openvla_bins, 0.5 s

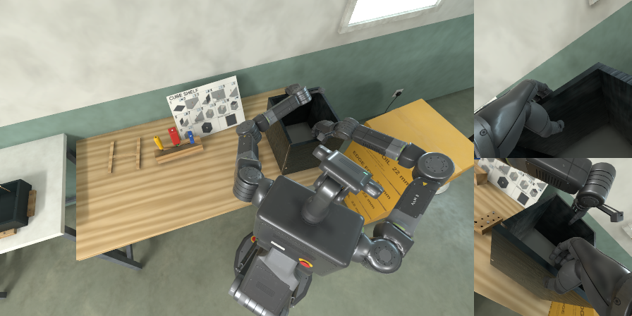R 387 -92 1192, 2 51 86, -36 -80 49, 39, tips 15 19 124, 21 73 126, 4 74 125, -12 75 122, -27 77 109. L 323 -329 1366, 14 29 95, 17 93 -32, 47, tips 15 -16 124, 21 -77 125, 4 -77 125, -13 -78 121, -27 -80 109. Base. Camera 2033, -2 -51 -86

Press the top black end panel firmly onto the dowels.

152 131 96 181 130 99 104 128 128 128 128 128 128 128 128 128 128 128 128 128 128 128 145 124 129 131 130 127 123 128 128 128 128 128 128 128 128 128 128 128 128 128 128 128 128 128 128
